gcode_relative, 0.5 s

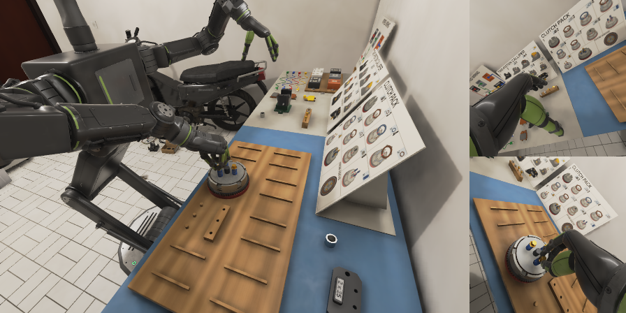R 436 -111 110, 11 5 -99, 88 46 12, 0, tips 14 37 124, 26 56 126, 5 45 122, -10 43 56, -22 42 51. L 495 292 317, 0 0 -100, -100 0 0, 96, tips 15 12 123, 21 -106 124, 4 -106 125, -13 -107 122, -28 -104 102. Base. Camera 624 -566 505, -23 77 -60, 97 24 -7

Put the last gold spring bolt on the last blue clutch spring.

T1 G91 G1 X2.8 Y-0.2 Z-1.5
T1 M100 (thumb) 1.6 0.2 -0.5
T2 G91 G1 X-0.3 Y-0.2 Z0.2
